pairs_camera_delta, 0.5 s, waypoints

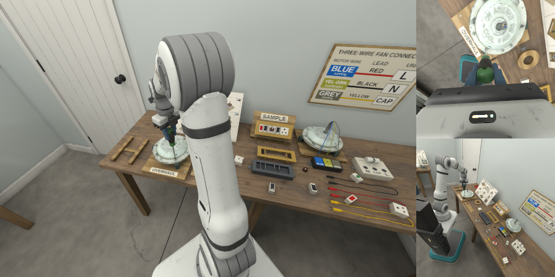R -167 -16 728, 0 73 68, 61 -54 58, 31. Base. Head -35 43. Camera 706, 0 -74 -68

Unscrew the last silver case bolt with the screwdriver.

position x=-2 y=+0 z=+1 rotation rx=-0.5 ry=+50.6 rz=+47.5 grip=-9 | base forward=+0 left=+0 turn_left=+0.0
